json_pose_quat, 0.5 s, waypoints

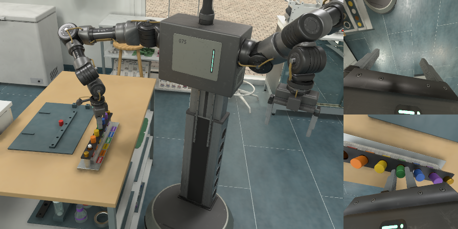R 285 -416 105, 0 0 -100, -65 -76 0, 23. L 436 437 479, 0 0 -100, 0 100 0, 110. Base. Camera 1307 474 990, -77 -37 -52, -46 89 4
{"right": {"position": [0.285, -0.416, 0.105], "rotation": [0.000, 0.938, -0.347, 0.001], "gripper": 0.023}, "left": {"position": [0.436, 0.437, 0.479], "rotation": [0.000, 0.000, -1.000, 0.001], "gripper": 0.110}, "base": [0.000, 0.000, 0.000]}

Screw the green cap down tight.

{"right": {"position": [0.285, -0.416, 0.103], "rotation": [0.000, 0.594, -0.804, 0.001], "gripper": 0.014}, "left": {"position": [0.436, 0.436, 0.480]}}
